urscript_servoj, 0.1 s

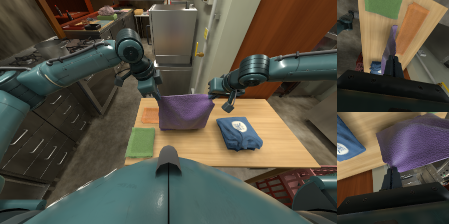R joints 120 52 -125 123 70 -55 80, 482 -191 1104, 51 12 -85, 1 99 14, 4. L joints 83 31 -73 108 81 -87 -13, 452 43 1128, 19 -25 -95, 98 5 19, 2. Torso joints 503. Base. Head 0 49. Camera 107 0 1428, 66 0 -75, 0 -100 0
servoj([2.0975, 0.9106, -2.1763, 2.1502, 1.2240, -0.9563, 1.3998]) # right
rq_move(246) # right
servoj([1.4544, 0.5454, -1.2794, 1.8936, 1.4213, -1.5214, -0.2264]) # left
rq_move(249) # left
set_torso([0.503])
set_base([0.000, 0.000, 0.0000])
set_head([0.0013, 0.8511])

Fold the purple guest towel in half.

servoj([2.0313, 0.9493, -2.1451, 2.2106, 1.1515, -0.9893, 1.4436]) # right
rq_move(242) # right
servoj([1.4205, 0.5628, -1.2960, 1.9524, 1.4001, -1.5056, -0.1914]) # left
rq_move(253) # left
set_head([0.0024, 0.8509])
